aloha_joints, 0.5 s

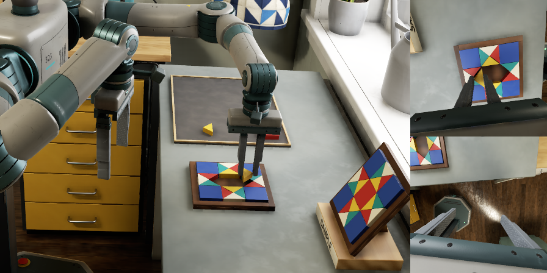R joints 108 69 -73 132 -61 110 -111, 380 -352 227, 0 0 -100, 0 -100 0, 128. L joints 96 7 -96 77 97 -86 -8, 652 -43 55, 0 0 -100, -98 -22 0, 27. Torso joints 637. Camera 706 -1547 967, -10 87 -48, 98 16 8
[1.676, 0.127, -1.672, 1.344, 1.687, -1.507, -0.140, 0.21, 1.887, 1.211, -1.267, 2.306, -1.063, 1.923, -1.937, 1.00, 0.637]

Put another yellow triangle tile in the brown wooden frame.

[1.673, 0.129, -1.673, 1.347, 1.683, -1.503, -0.139, 0.17, 1.887, 1.212, -1.267, 2.305, -1.063, 1.923, -1.938, 1.00, 0.637]
